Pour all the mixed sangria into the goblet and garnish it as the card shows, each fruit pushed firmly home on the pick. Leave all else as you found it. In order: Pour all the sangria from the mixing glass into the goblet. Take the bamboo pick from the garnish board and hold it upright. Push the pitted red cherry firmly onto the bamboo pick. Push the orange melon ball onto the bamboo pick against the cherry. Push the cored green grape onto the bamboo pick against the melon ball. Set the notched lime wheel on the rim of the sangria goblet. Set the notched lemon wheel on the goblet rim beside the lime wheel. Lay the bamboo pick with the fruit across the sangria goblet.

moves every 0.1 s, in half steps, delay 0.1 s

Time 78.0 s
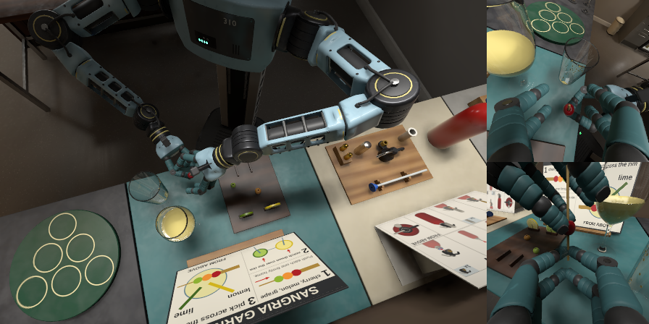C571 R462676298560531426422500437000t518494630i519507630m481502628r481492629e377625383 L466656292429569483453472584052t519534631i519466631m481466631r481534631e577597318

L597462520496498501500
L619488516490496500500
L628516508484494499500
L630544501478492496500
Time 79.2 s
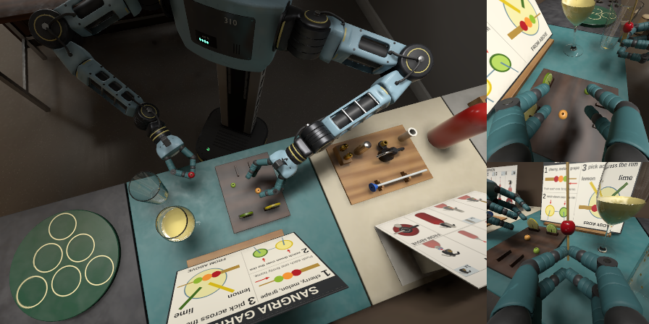C571 R463676299560531426422500437000t518494630i519507630m481502628r481492629e377625383 L518675289435561456443499582052t519534631i519466631m481466631r481534631e612619359

hold
hold
hold
hold
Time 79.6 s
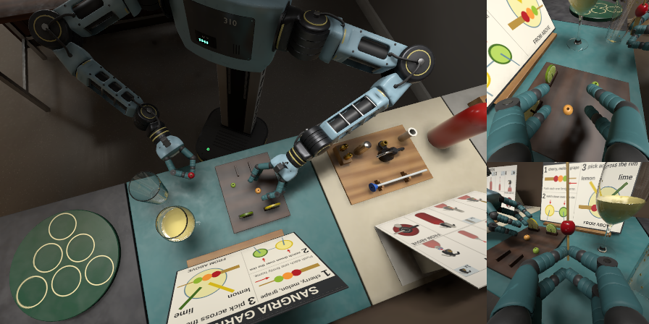C571 R463676298560531426422500437000t518494630i519507630m481502628r481492629e377625383 L518678289435561455443500582052t519534631i519466631m481466631r481534631e611619358

hold
hold
L497514500t500495500i500505500m500505500r500495500
Ri499460464 L493528497
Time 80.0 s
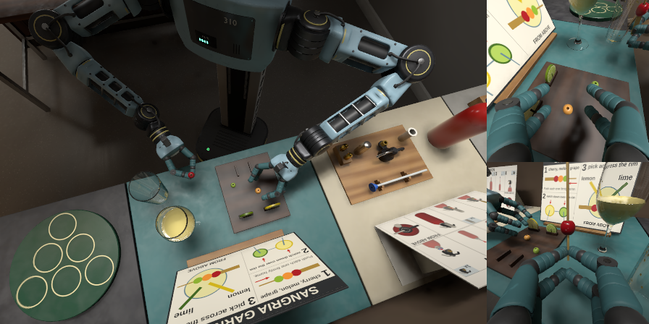C571 R463676298560531426422500437000t518494630i519507630m481502628r481492629e377625383 L518679289435561455442500582050t519533631i519467631m481467631r481534631e611619358

Rt501523486i499460463 L490538497t500495500i500505500m500505500r500495500
Ri499460463 L489540495t500495500i500505500m500505500r500495500
Ri499460464 L490534497t500495500i500505500m500506500r500495500
Rt500523486i499460464 L493526500t500495500i500505500m500506500r500495500
